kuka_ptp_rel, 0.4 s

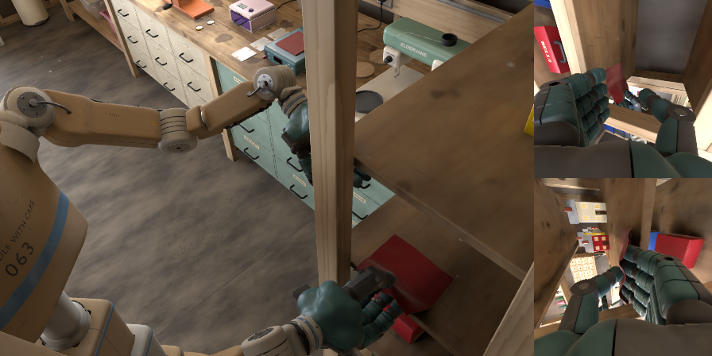R joints 44 9 73 52 -53 143, 796 -28 1257, 69 66 -31, -23 -21 -95, 0, tips 0 -12 182, 43 9 184, 14 9 184, -14 9 184, -43 9 184. L joints 43 33 84 -111 68 -29, 749 192 1334, 64 -65 -41, 29 -29 91, 57, tips 0 43 181, 43 -40 183, 14 -40 183, -14 -40 183, -43 -40 183. Torso joints 717. Camera 722 -489 2055, -15 67 -73, 99 11 -11

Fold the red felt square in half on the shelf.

R: PTP_REL {A1 6.47, A2 -2.13, A3 -3.90, A4 -9.76, A5 -4.29, A6 7.54}
R: SET_thumb({thumb_x 0.0, thumb_y 7.1, thumb_z -4.6})
R: SET_index({index_x 0.0, index_y -2.4, index_z -1.7})
R: SET_middle({middle_x 0.0, middle_y -2.3, middle_z -1.7})
R: SET_ring({ring_x 0.0, ring_y -2.3, ring_z -1.7})
R: SET_little({little_x 0.0, little_y -2.4, little_z -1.7})
L: PTP_REL {A1 0.02, A2 -0.06, A3 0.04, A4 -0.10, A5 0.03, A6 0.05}
L: GRIP(57.3)
